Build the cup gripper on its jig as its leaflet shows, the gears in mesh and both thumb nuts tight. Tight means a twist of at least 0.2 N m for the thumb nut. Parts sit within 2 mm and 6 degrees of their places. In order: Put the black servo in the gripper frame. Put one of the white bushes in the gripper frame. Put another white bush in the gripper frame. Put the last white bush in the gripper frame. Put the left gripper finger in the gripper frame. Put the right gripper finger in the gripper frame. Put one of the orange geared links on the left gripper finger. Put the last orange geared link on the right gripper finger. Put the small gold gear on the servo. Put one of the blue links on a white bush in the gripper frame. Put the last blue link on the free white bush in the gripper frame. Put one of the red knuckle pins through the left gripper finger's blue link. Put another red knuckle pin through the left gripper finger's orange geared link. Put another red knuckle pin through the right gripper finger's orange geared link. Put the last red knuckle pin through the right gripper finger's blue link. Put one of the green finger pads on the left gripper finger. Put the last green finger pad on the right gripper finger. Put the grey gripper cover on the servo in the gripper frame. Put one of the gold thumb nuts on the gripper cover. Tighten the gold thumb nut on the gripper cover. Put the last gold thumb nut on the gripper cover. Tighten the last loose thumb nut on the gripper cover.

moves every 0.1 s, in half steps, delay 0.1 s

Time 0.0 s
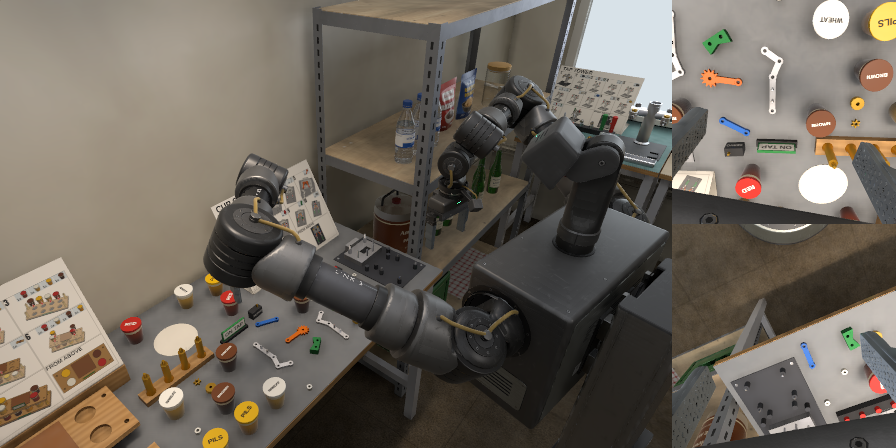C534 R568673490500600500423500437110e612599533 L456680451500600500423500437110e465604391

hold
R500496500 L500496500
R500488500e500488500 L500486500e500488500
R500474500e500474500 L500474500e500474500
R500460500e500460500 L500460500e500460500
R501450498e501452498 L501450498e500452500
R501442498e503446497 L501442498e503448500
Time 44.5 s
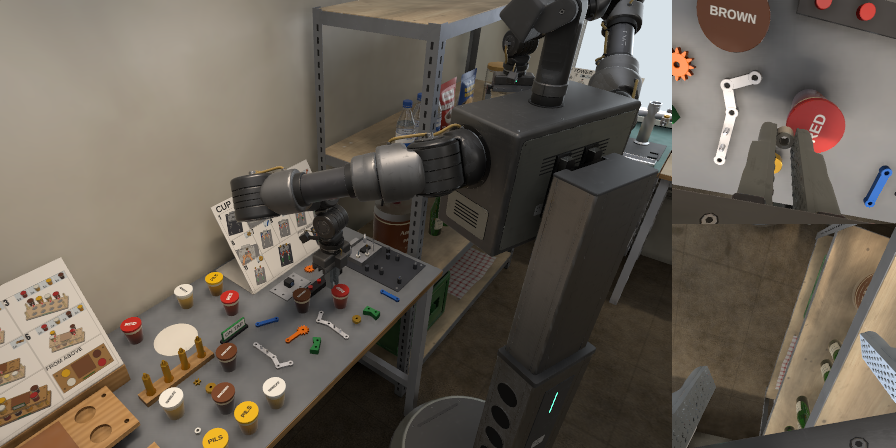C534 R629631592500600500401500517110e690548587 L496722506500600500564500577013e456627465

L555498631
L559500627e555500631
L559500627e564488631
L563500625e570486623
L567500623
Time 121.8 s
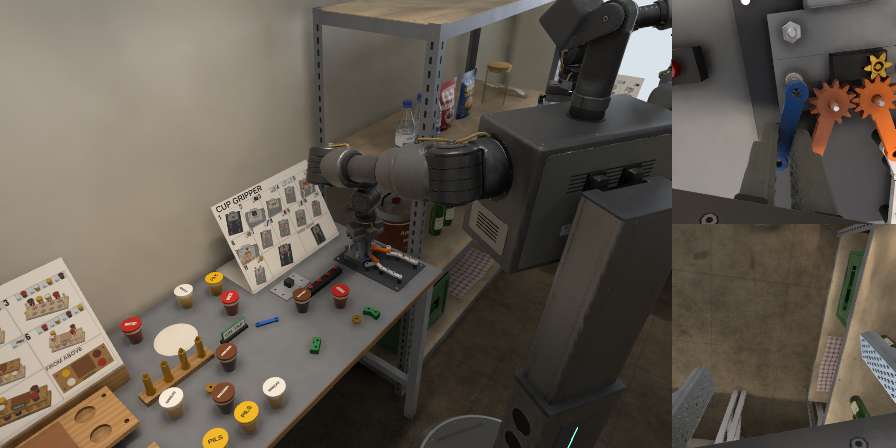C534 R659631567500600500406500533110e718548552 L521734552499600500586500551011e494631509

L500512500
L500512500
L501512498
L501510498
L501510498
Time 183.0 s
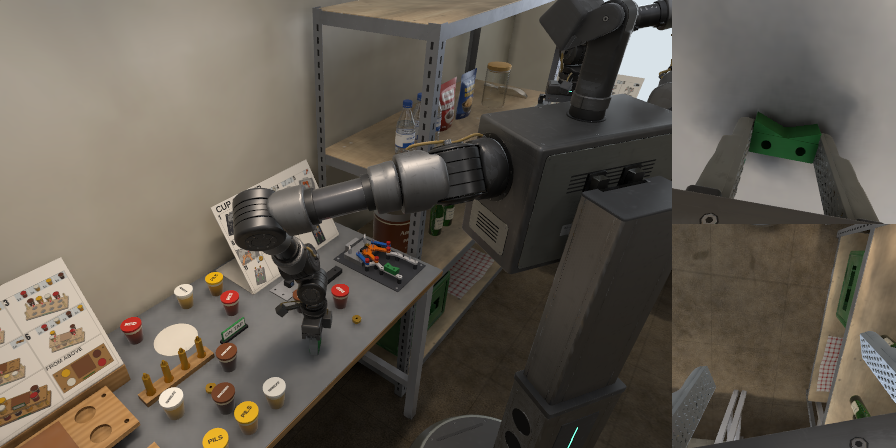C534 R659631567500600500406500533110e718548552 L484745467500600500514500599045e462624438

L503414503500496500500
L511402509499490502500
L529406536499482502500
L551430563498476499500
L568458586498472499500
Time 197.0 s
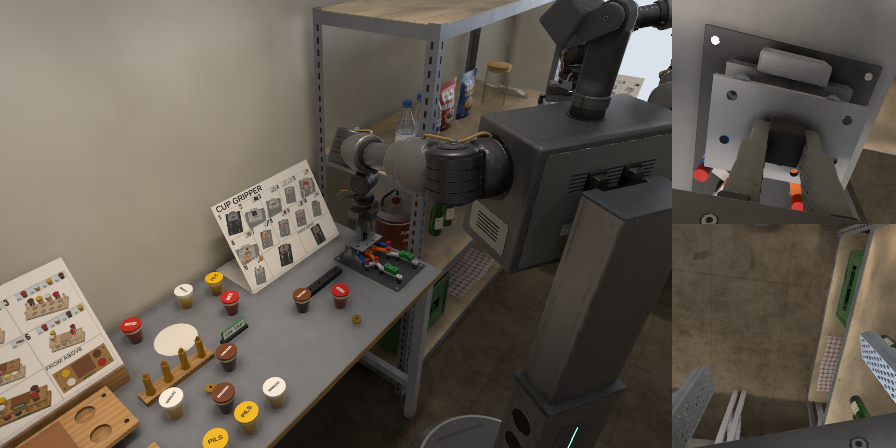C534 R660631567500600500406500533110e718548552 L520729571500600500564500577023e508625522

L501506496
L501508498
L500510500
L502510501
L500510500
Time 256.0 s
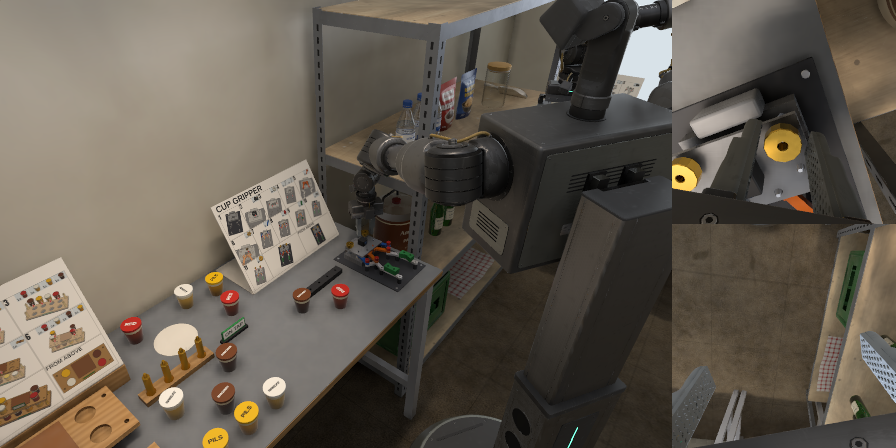C534 R659631567500600500406500533110e718548552 L523733583499600500596501528034e528631529

L500500500500382500500
L500500500500380500500
L501500498500382500500e524516500
L500500497500380500500e511508499
L500500497500380500500e503502500
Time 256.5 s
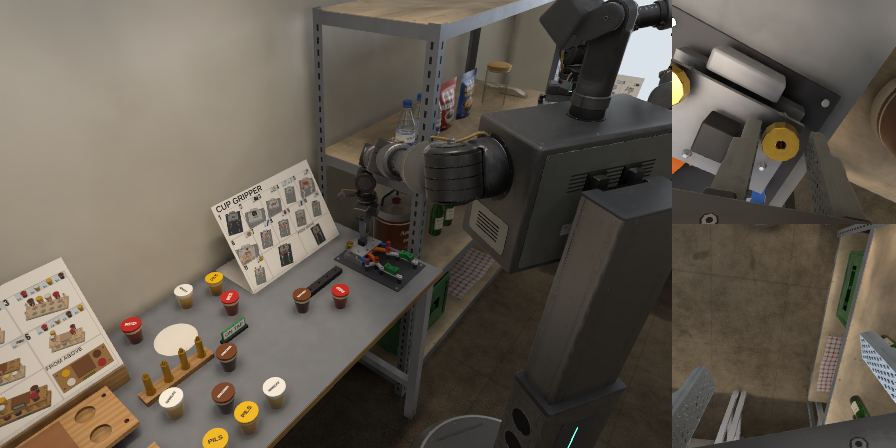C534 R660631567500600500406500533110e718548552 L523733583500600500531500595034e534636529

L500500500500382500500e500498500
L501500498500380500500e500500500
L500500500500380500500e500500500
L500500500500382500500e500500500
L500500500500380500500e502500501
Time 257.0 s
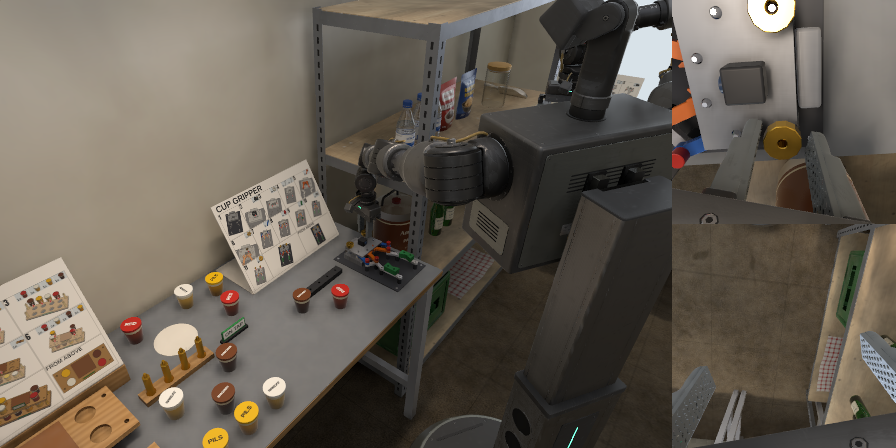C534 R659631567500600500406500533110e718548552 L523733583500600500429500571034e535636529

L500498500500380500500e500500500
L501500498500380500500e500500500
L500500500500380500500e502500501
L500500500500384500500e498500499
L500500500500406500500e498500499
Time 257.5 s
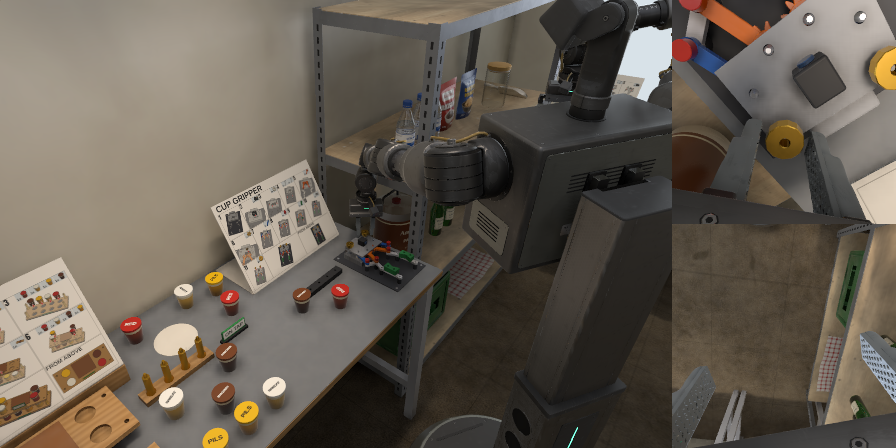C534 R659631567500600500406500533110e718548552 L523733583500600500401500488034e535636529

L500500500500430500480
L500500500500462500500
Le496498499
hold
hold
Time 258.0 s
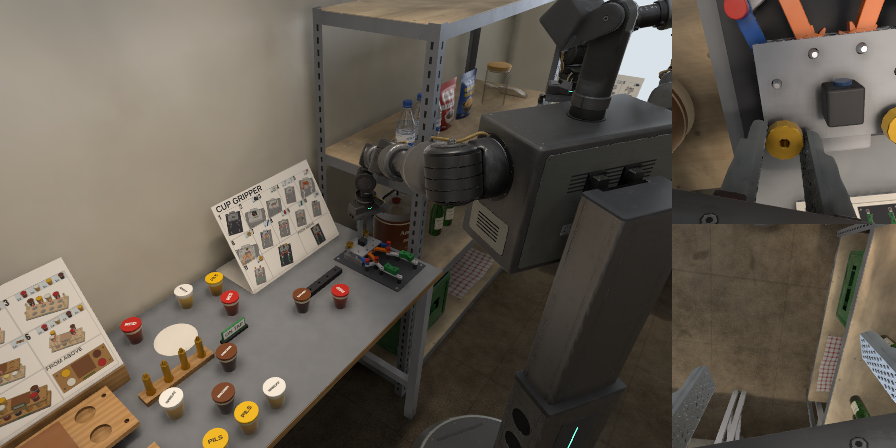C534 R659631567500600500406500533110e718548552 L523733583499600500414499449026e536636529

hold
L502498501500508500500e498498499
L502498501500544500500e498498499
L502498501500588500500e497498500
L502498501500614500500e498500499
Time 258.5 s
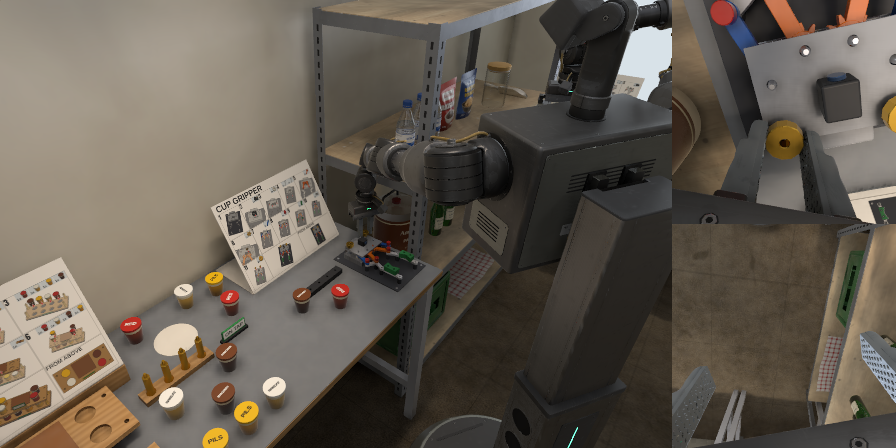C534 R659631567500600500406500533110e718548552 L523733583499600500407499464026e534636529

L500498500500622500500e500502500
L500498500500618500500e500500500
L500498500500620500500e503500500
L500498500500620500500
L499498502500620500500
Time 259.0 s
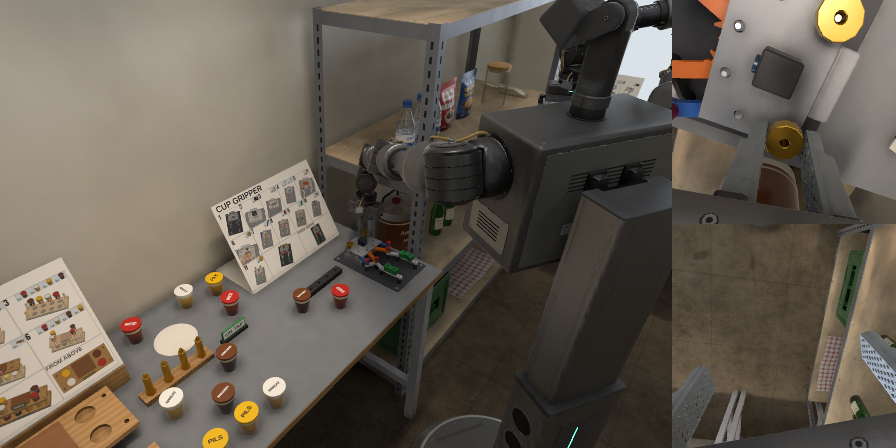C534 R660631567500600500406500533110e718548552 L523733583499600500420499560026e534636529

L499498502498620499500
L499498502500618500500
L499498502499620502500
L499498502500620500500
L497498503500622500500e495492503
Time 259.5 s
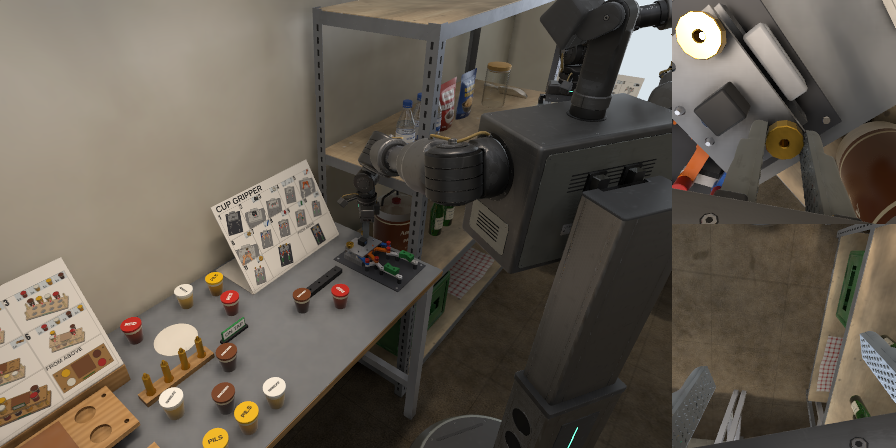C534 R659631566500600500406500533110e718548552 L523733583499600500507500600026e529632529

L497498503500620500500e500500500
L497498503500620500500e501502498
L497498503500616500500e501500498
L499498504500594500500
L499498504502570501515e500500500
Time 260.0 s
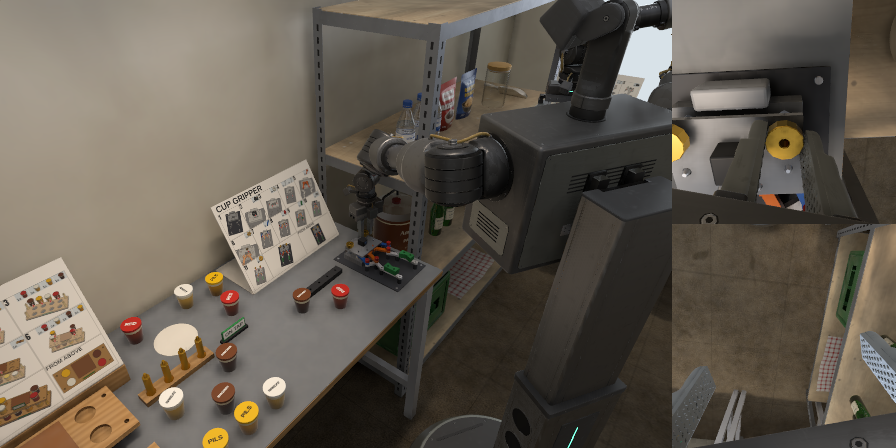C534 R659631566500600500406500533110e718548552 L523733582500600499587501549026e529631529

L499498504502536501508
L499500502500514500500
hold
hold
hold
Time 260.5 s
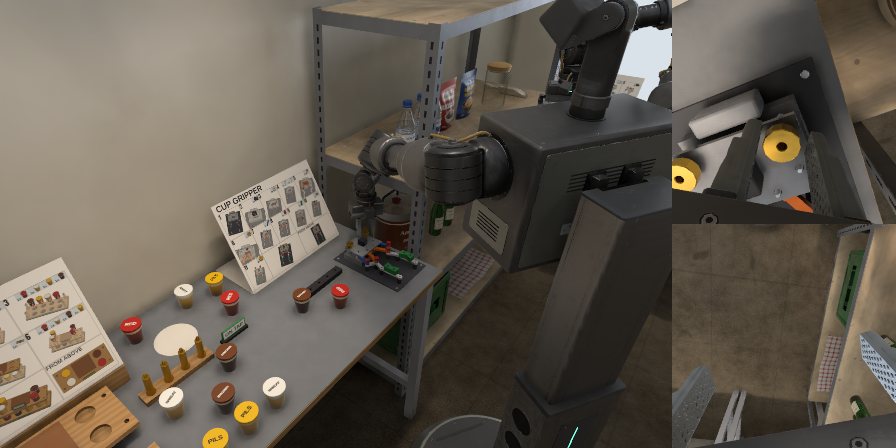C534 R660631567500600500406500533110e718548552 L523733583499600500596501527034e529631529

L500500500500456500500
L500500500502410501500
L500500500502382501500
L500500500500380500500
L501500498500380500500e528516501
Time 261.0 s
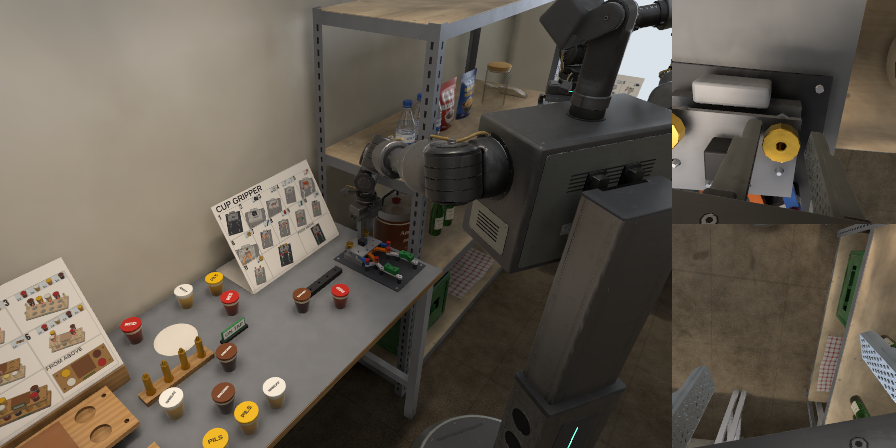C534 R659631567500600500406500533110e718548552 L523733583499600500566500575034e531634529

L501500498500382500500e513508501
L498498499500380500500e497500500
L498500499500382500500e503502500
L500500500500382500500e500498500
L501500498502382501500e500500500
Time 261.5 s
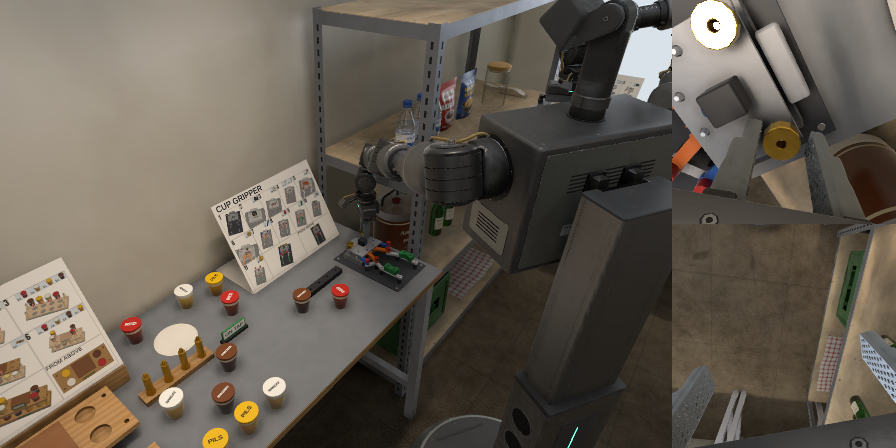C534 R659631567500600500406500533110e718548552 L523733583499600500472500596034e535636529

L501500498502382501500e501502498
L500500497500380500500e498500499
L500500500500380500500e500500500
L499498502500380500500e503498503
L500500500501382498500e500502500
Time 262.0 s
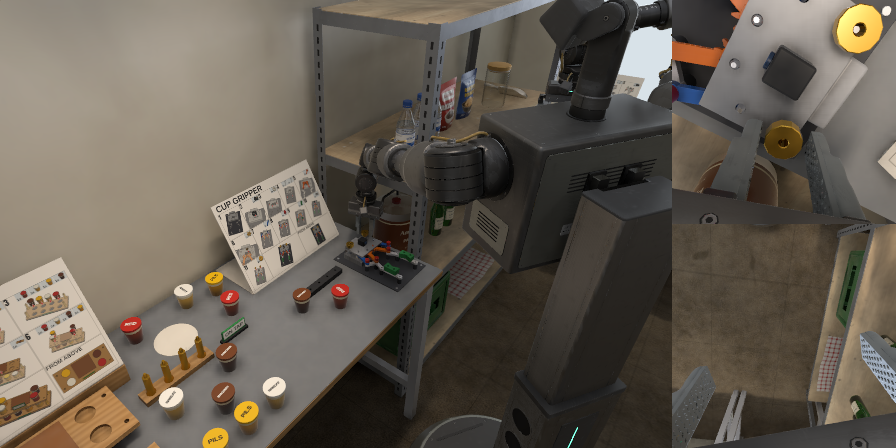C534 R659631567500600500406500533110e718548552 L523733583499600500401499517034e535636529

L500498500501386498500e498500499
L500500497500406500500e500502500
L500500500500430500480e500498500
L500500500500462500500
hold
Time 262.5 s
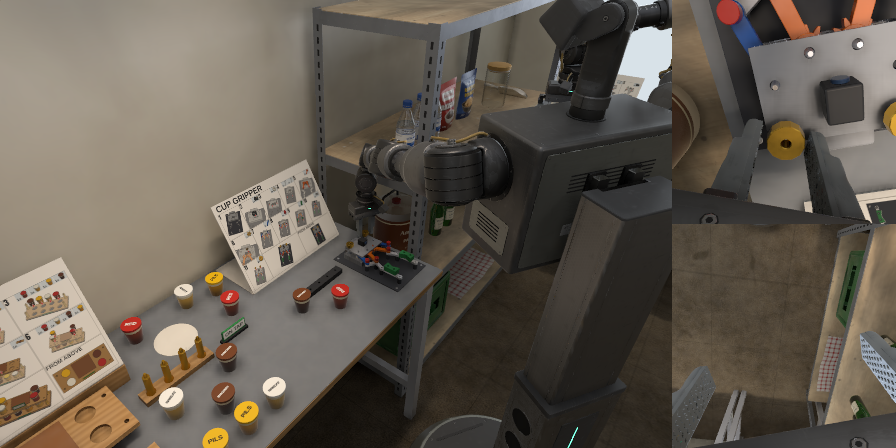C534 R659631567500600500406500533110e718548552 L523733583499600500413499451027e535636529

hold
L502500501500508500500
L502500501500546500500e494498500
L502500501500588500500e493498499
L502500501500614500500e494498500
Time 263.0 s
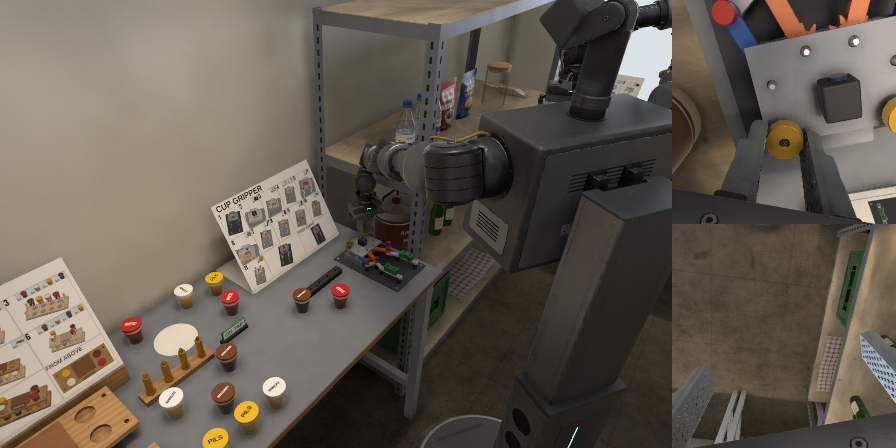C534 R659631566500600500406500533110e718548552 L523733583499600500404499473026e534636529

L500500500500620500500e500500500
L500500500500620500500e501502498
L500500500500620500500e503502500
L500500500500618500500e500502500
L500500500500620500500
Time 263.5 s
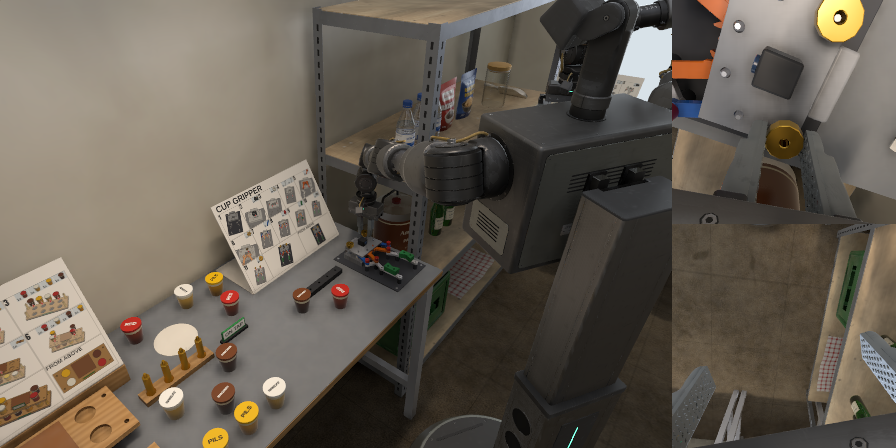C534 R660631567500600500406500533110e718548552 L523733583499600500420499560026e534636529

L499500502500620500500
L499500502500620500500
L499500502499620502500
L497500503499620502500
L497500503500620500500e492486503
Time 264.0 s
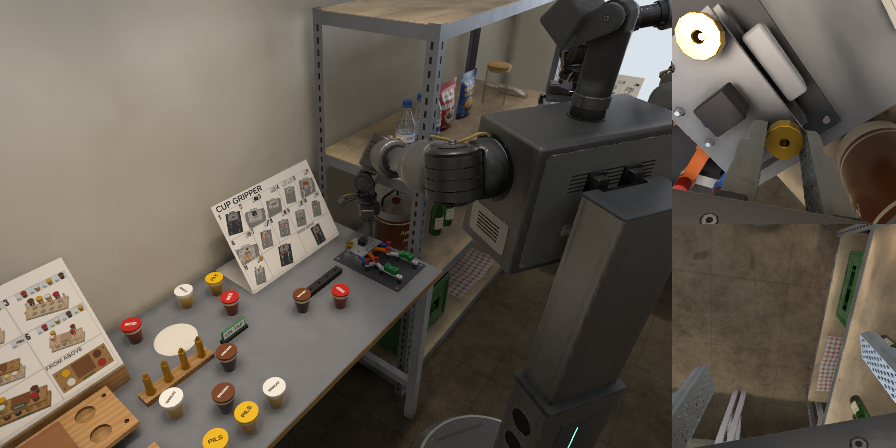C534 R659631566500600500406500533110e718548552 L523733583499600500507500600026e530633529

L497500503500620500500
L497500503500620500500e499496502
L497500503500614500500e502502501
L499500504500594500500
L499500504500570500515e503502500
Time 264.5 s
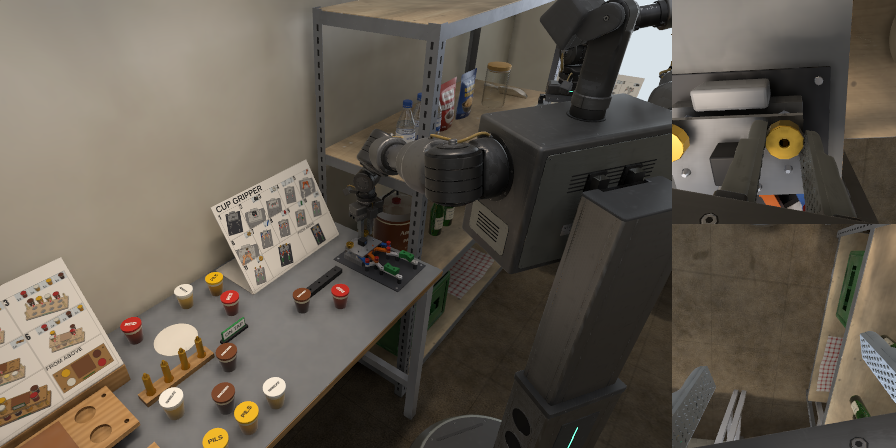C534 R659631566500600500406500533110e718548552 L523733582500600500590501543026e528631529

L499500504500540500508
hold
hold
hold
hold
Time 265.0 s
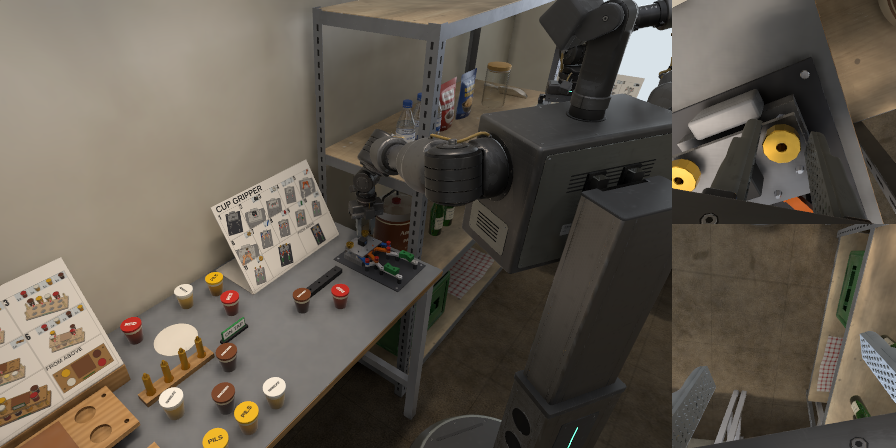C534 R660631567500600500406500533110e718548552 L523733583499600500596501527034e529631529

hold
L500500500502454501500
L500500500502410501500
L500500500500384500500
L500500500501382498500
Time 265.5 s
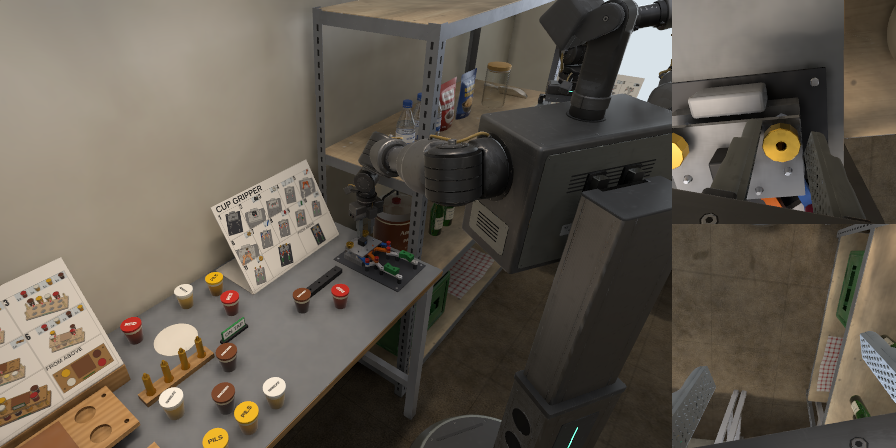C534 R659631567500600500406500533110e718548552 L523733583499600500573501568034e531634529

L501500498500382500500
L500500497500380500500e518510500
L501500498500380500500e510504501
L497498500502380501500e496498499
L500500500500382500500e502500501
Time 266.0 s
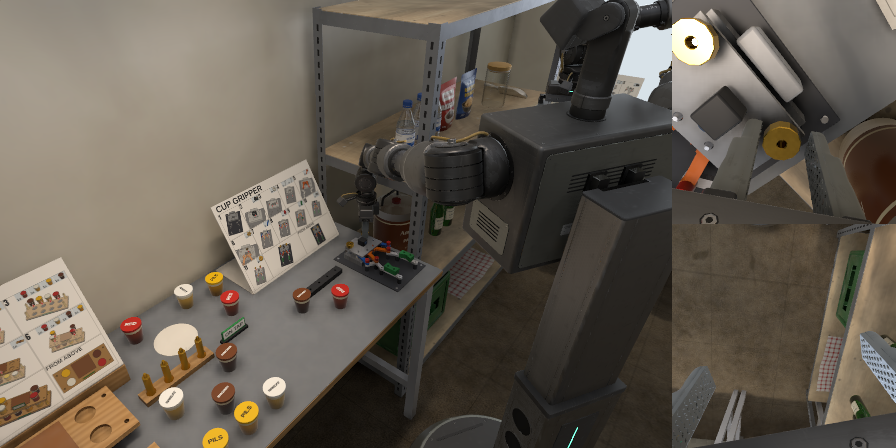C534 R660631567500600500406500533110e718548552 L523733583499600500491500600034e535636529

L500500500500382500500e503500500
L501500498500380500500e500500500
L501500498500382500500e500500500
L500500500500380500500e500500500
L500500500500382500500e500500500
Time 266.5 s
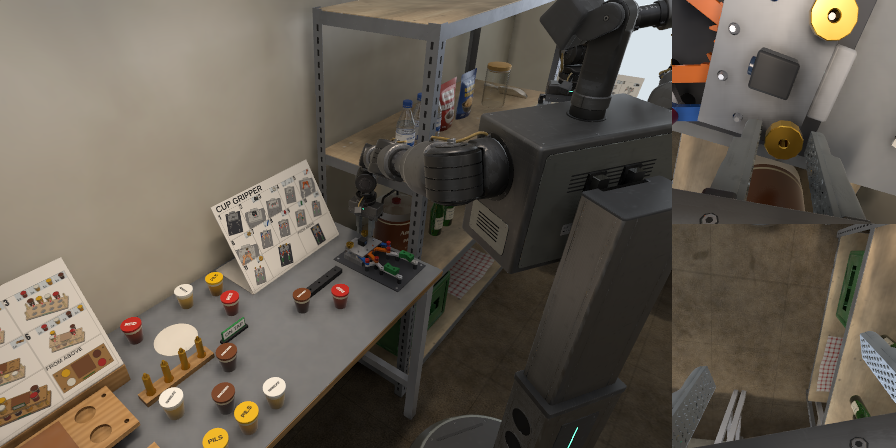C534 R660631567500600500406500533110e718548552 L523733583499600500411500546034e535636529

L500498500502380501500e497498500
L498500499500384500500e497498500
L500500500500406500500
L500500500500432500480e502500501
L501500498500462500500
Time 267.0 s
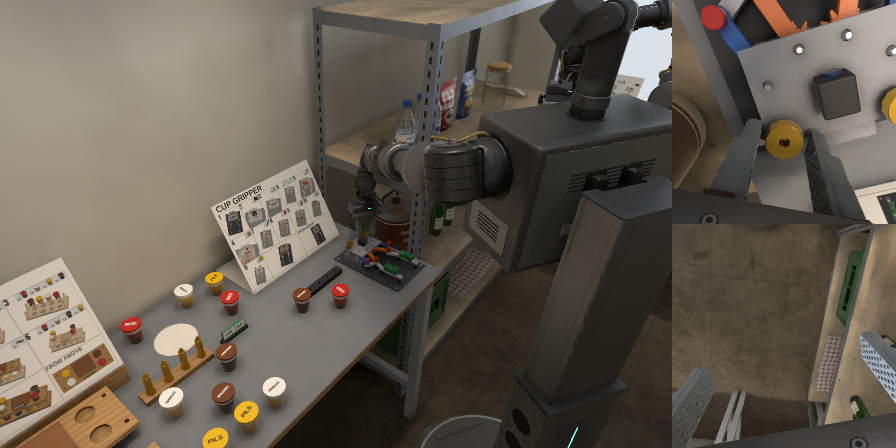C534 R659631567500600500406500533110e718548552 L523733583499600500409499459034e536636529

hold
L500500500
hold
hold
L502500501500508500500
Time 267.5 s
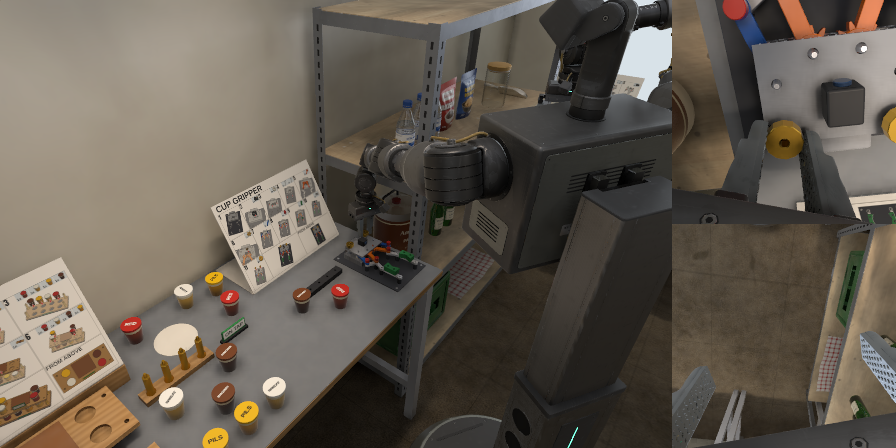C534 R659631566500600500406500533110e718548552 L523733583499600500414499449025e536636529

L502500501501544498500e490498499
L502500501501586498500e490498499
L502500501500612500500e494498500
L500500500500620500500e500500500
L500500500500622500500e503502500
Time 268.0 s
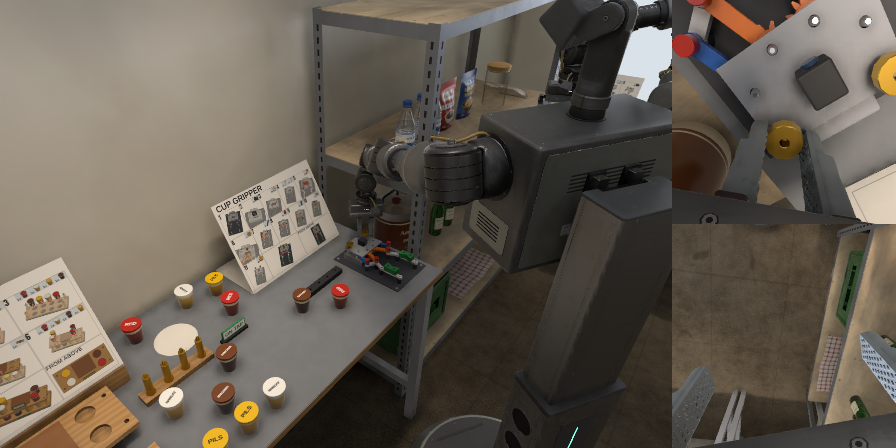C534 R659631566500600500406500533110e718548552 L523733583499600500401499514025e534636529

L500500500500620500500e500502500
L500500500500618500500e497500503
L500500500500620500500
L499500502500620500500
L499500502500622500500
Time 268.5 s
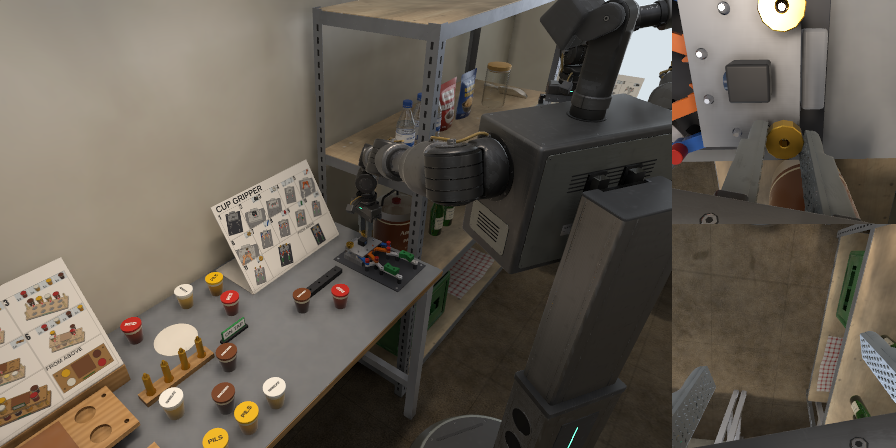C534 R660631566500600500406500533110e718548552 L523733583499600500449499586025e533636529

L499500502499620502500
L499500502499620502500
L497500503499620502500e496486502
L497500503500618500500e497492503
L497500503500620500500e500498500
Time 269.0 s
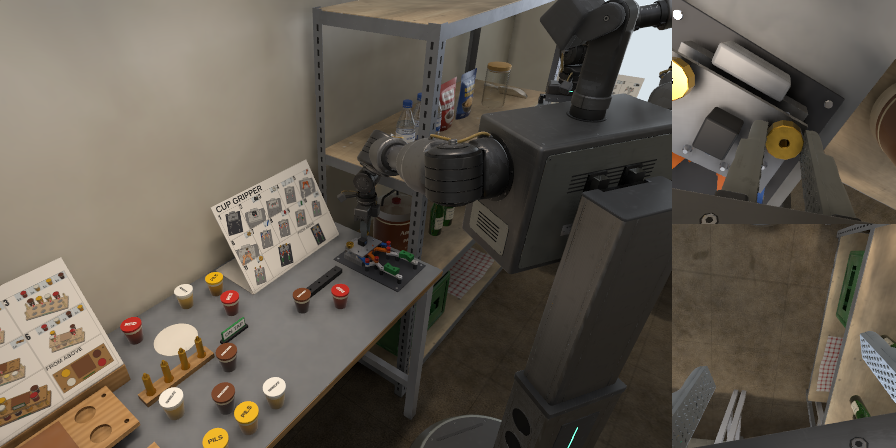C534 R660631566500600500406500533110e718548552 L523733583499600500546500589025e529631529

L497500503500614500500e500500500
L499500504500594500500
L499500504500568500515e501500498
L499500504500538500509
hold
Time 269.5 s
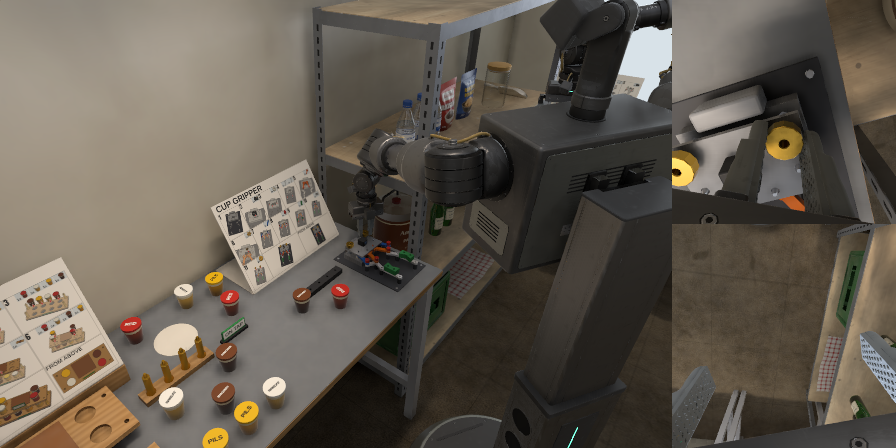C534 R659631566500600500406500533110e718548552 L523733582499600500595501530025e529631529

hold
L500500500
hold
hold
hold
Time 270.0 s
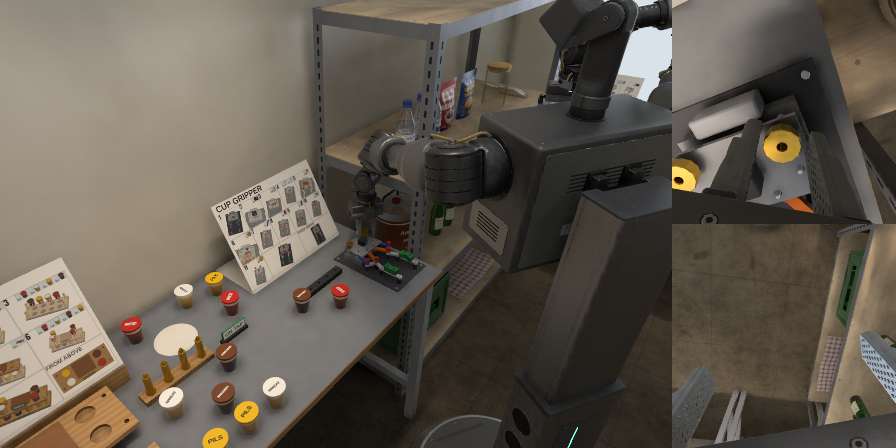C534 R660631567500600500406500533110e718548552 L523733583499600500596501527034e529631529

hold
hold
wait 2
L500500500500456500500
L500500500502412501500
L501500498503384500500
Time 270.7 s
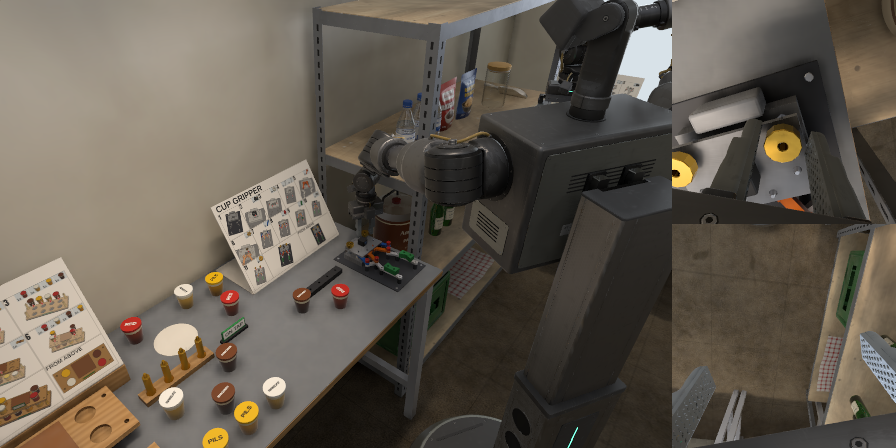C534 R659631567500600500406500533110e718548552 L523733583499600500586501551034e530633529

L500500500500380500500
L498500499500380500500e540522500
L504500498500380500500e528514501
L500498500502380501500e503502500
L500500500500380500500e500500500
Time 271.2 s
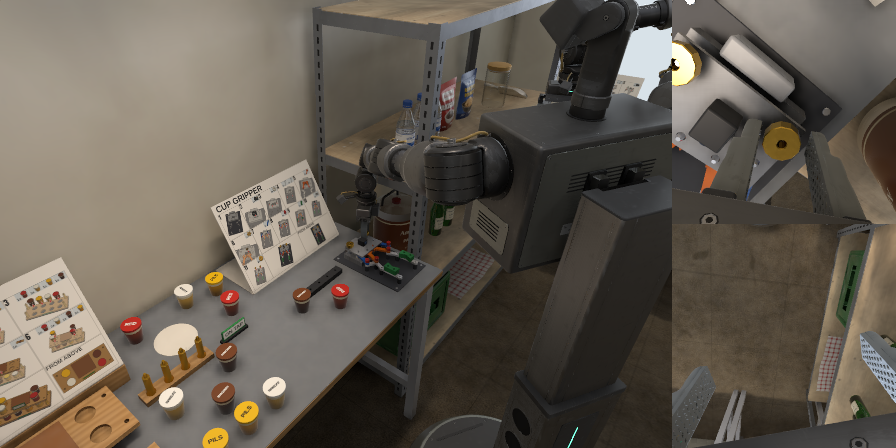C534 R660631567500600500406500533110e718548552 L523733583499600500512500599034e535636529

L498500499500380500500e500500500
L500500500500382500500e503500500
L501500498500380500500e500500500
L503500500500382500500e500500500
L498500499500380500500e494498498
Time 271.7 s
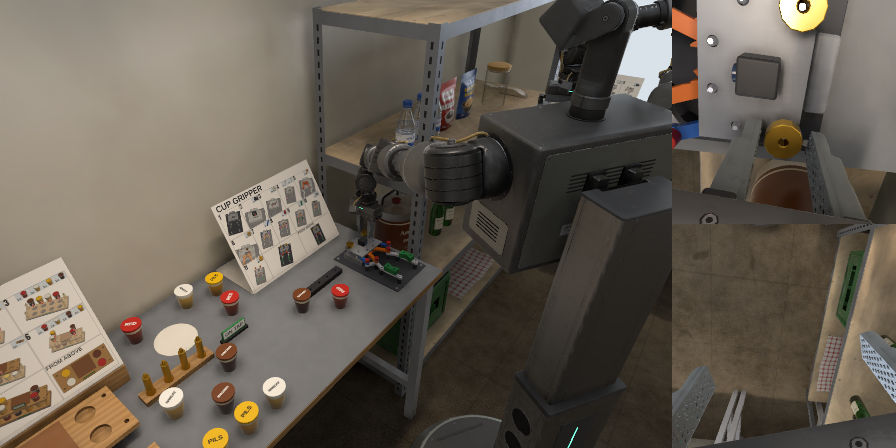C534 R659631567500600500406500533110e718548552 L523733583499600500422500563034e535636529

L498500499502380501500e500500500
L498498499502378501500e498500499
L501500498500382500500e500500500
L500500500500406500500
L500500500500432500480e503500500
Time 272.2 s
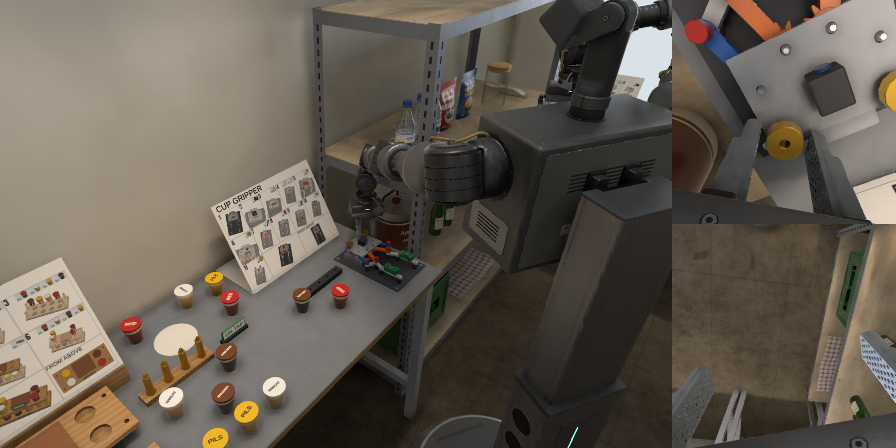C534 R659631567500600500406500533110e718548552 L523733583499600500407499463034e535636529

L500500500501464498500
hold
L500500500500498500500
L502500501500508500500
L502500501500544500500e497500500
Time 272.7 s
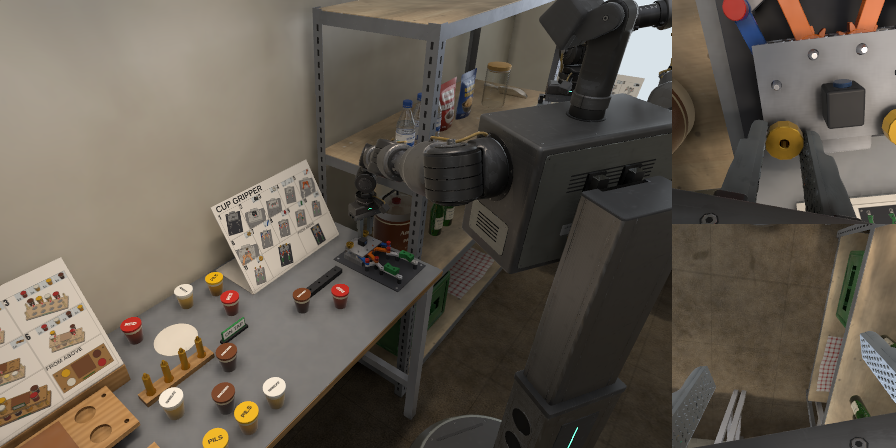C534 R659631566500600500406500533110e718548552 L523733583499600500414499450026e535636529

L502500501500586500500e496498499
L502500501500614500500e497498500
L502500501500620500500e502500501
L500500500500622500500e503502500
L500500500500620500500
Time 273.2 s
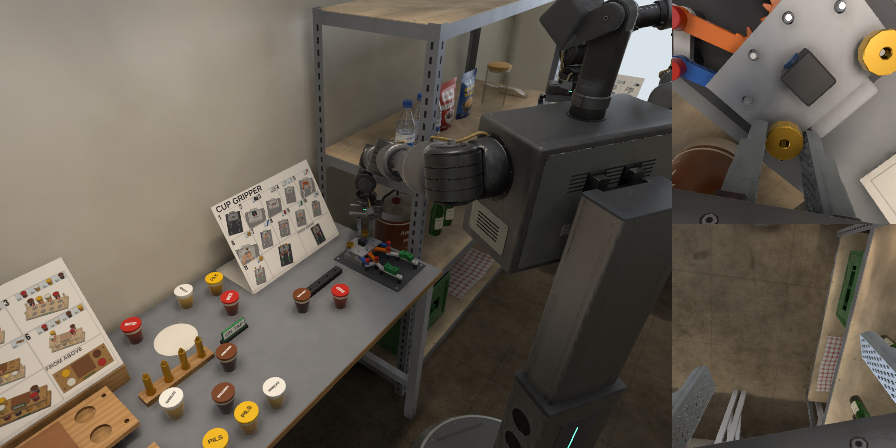C534 R659631566500600500406500533110e718548552 L523733583499600500405499532026e535636529

L499500502500622500500e486492501
L499500502500620500500
L499500502500620500500
L499500502500620500500
L499500502500620500500
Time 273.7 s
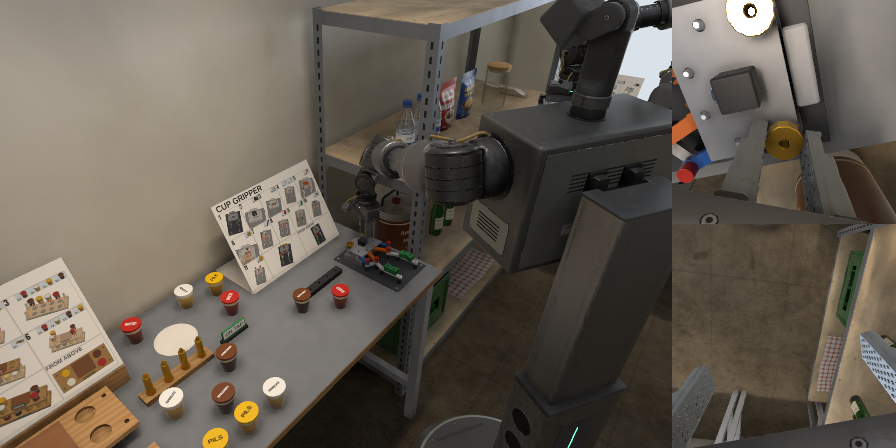C534 R660631566500600500406500533110e718548552 L523733583500600500478500598026e529633529

L499500502500618500500e493490505
L499500502499620502500e502498501
L499500502499620502500e504502501
L497500503500622500500e503502503
L499500504500614500500
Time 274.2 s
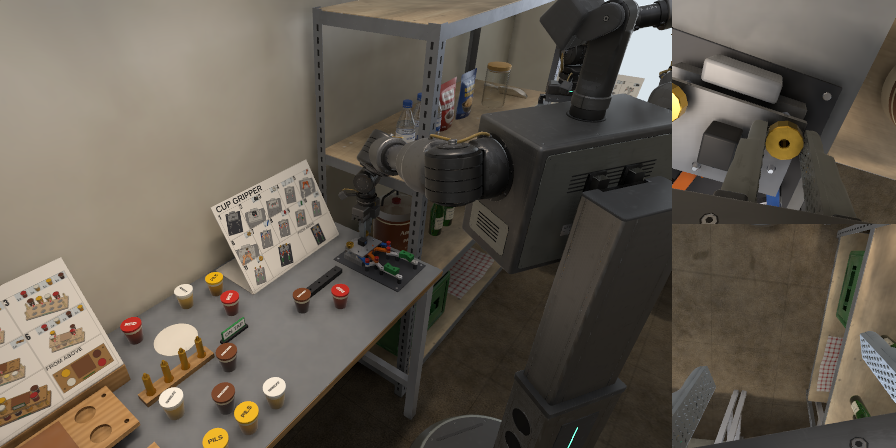C534 R660631566500600500406500533110e718548552 L523734582499600500570500571026e528631529

L499500504500594500500e503500500
L499500504500570500514e504502498
L499500504500538500508
hold
hold
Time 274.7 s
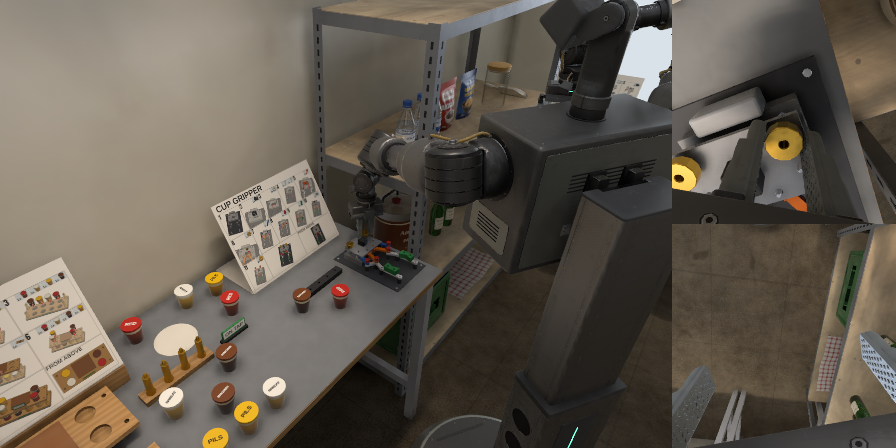C534 R659631567500600500406500533110e718548552 L523734583499600500596501527034e529631529

L500500500
hold
hold
hold
hold
L500500500500456500500
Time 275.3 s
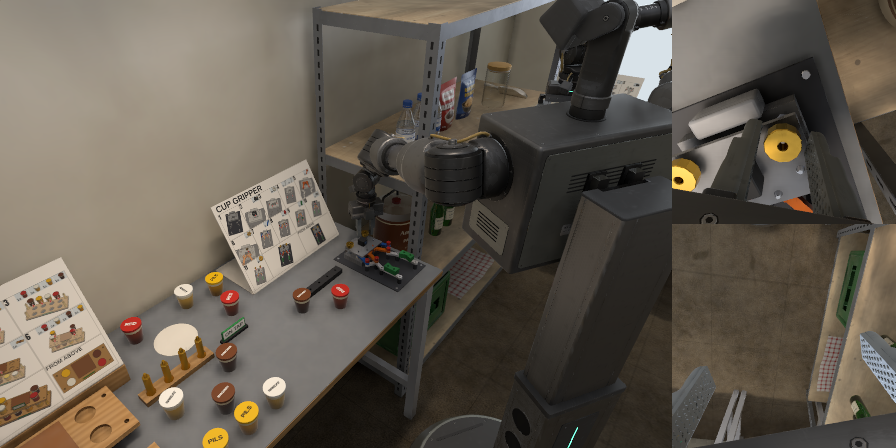C534 R660631567500600500406500533110e718548552 L523734583499600500596501528034e529631529

L500498500500412500500
L501500498500384500500
L501500498502380501500
L501500498502382501500
L498500499500380500500e518510500
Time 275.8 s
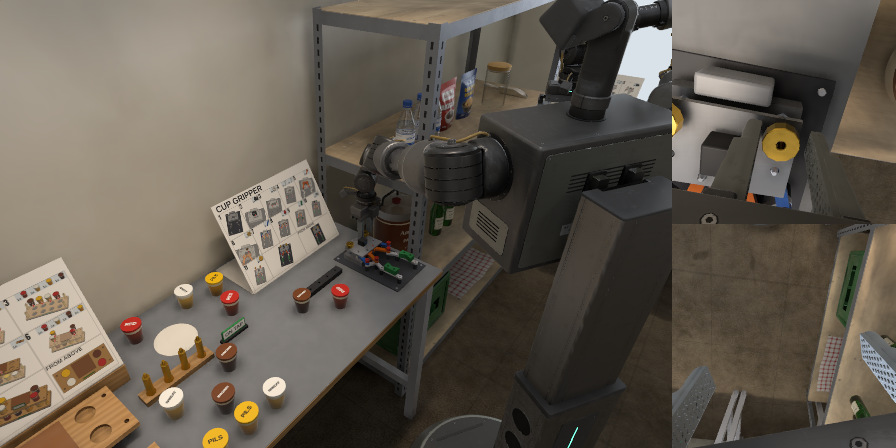C534 R659631567500600500406500533110e718548552 L523733583499600500559500581034e533635529

L498500499500380500500e513506501
L500500500500380500500e507502501
L501500498500380500500e500500500
L500500500500382500500e500498500
L500500500500380500500e500500500
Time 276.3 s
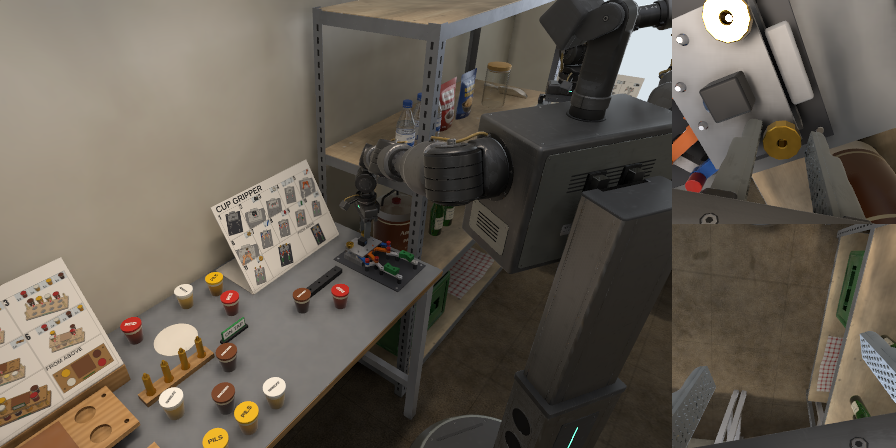C534 R659631567500600500406500533110e718548552 L523734583499600500463500593034e535636529

L500500500500380500500e500500500
L501500498500380500500e501502498
L498498499500382500500e500500500
L501500498500382500500e500500500
L498500499502384501500e501502498
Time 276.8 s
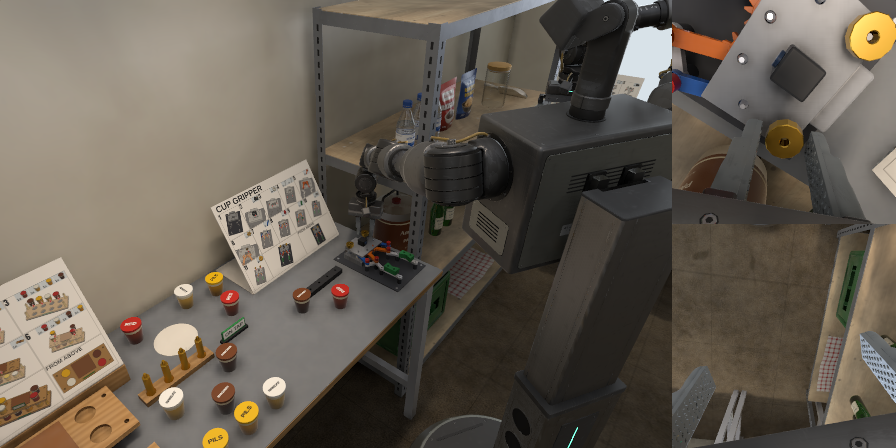C534 R659631567500600500406500533110e718548552 L523733583500600500402500518034e535636529

L500500500502406501500e500500500
L500500500500430500480
L500500500500464500500e503500500
L500500500500486500500
hold
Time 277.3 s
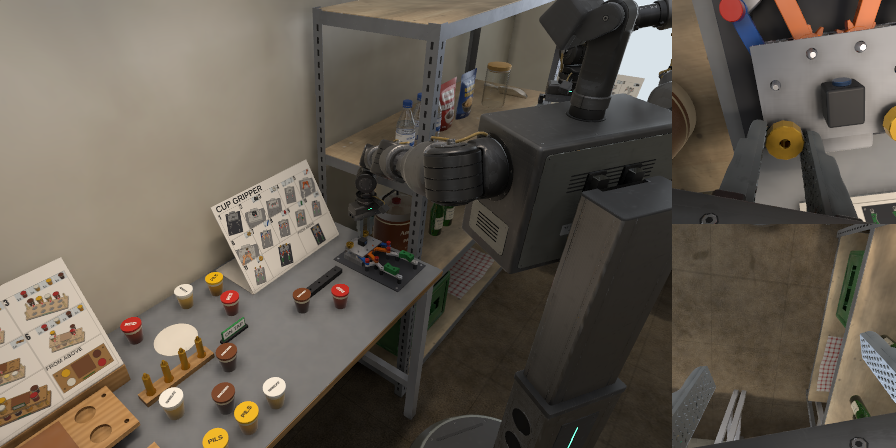C534 R659631567500600500406500533110e718548552 L523734583499600500414499449026e536637529

L502500501500508500500
L502500501500546500500e490496499
L502500501500588500500e490496499
L502500501498614499500e490494499
L500500500498620499500e497498500
